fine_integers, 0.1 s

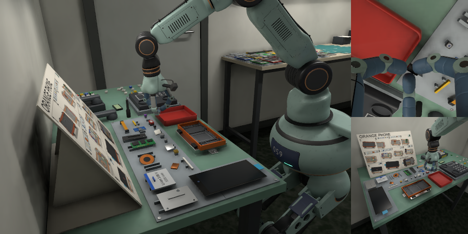R 467 -190 45, -13 -9 -99, 99 0 -13, 10, tips 0 -13 132, 12 7 132, -12 6 132. Base. Camera 739 672 394, -34 -86 -38, -92 38 -4
46746,-19033,4502,-21917,-21940,2458,1047,0,-1253,13188,1185,656,13176,-1214,621,13202,0,0,0

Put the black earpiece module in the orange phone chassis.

43578,-15568,4611,-22201,-22115,3325,931,0,-1238,13183,1145,688,13172,-1110,595,13158,7,-22,-1
